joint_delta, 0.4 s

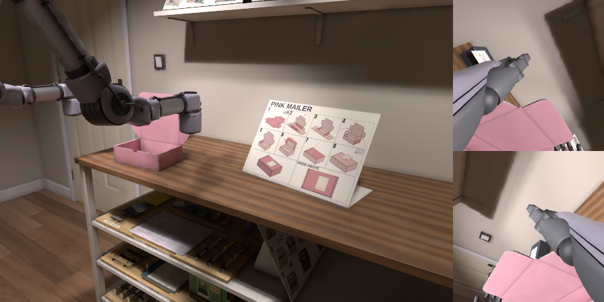R joints 22 8 68 98 -42 9, 653 -128 1043, 24 96 11, 97 -23 -12, 29, tips 56 104 74, 30 143 97, 5 153 102, -20 144 97, -44 122 86. L joints 22 8 68 99 -43 8, 654 125 1044, 23 -97 11, -97 -22 12, 29, tips 56 -104 74, 30 -143 97, 5 -153 102, -20 -145 97, -44 -122 86. Torso joints 673. Base. Camera -303 -840 1217, 85 44 -29, 46 -89 2

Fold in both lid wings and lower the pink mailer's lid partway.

R491487510491502501501t500500500i500499499m500500500r500500500l500500500 L483481523478517509501t500500500i500500500r500500500l501501500 B500500500
